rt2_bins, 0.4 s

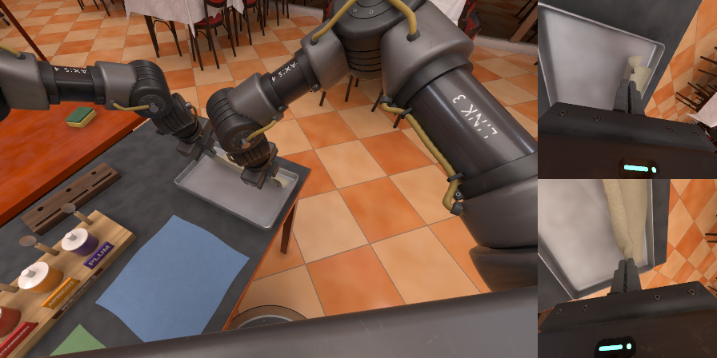R 514 -51 85, 31 -22 -93, 78 -49 38, 2. L 627 110 84, 30 -21 -93, 78 -50 37, 2. Base. Head -7 53. Camera 124 -9 585, 60 -7 -80, -12 -99 0

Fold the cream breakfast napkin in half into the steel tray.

0 113 138 117 128 128 128 248 114 138 116 128 128 128 248 128 128 128 128 128
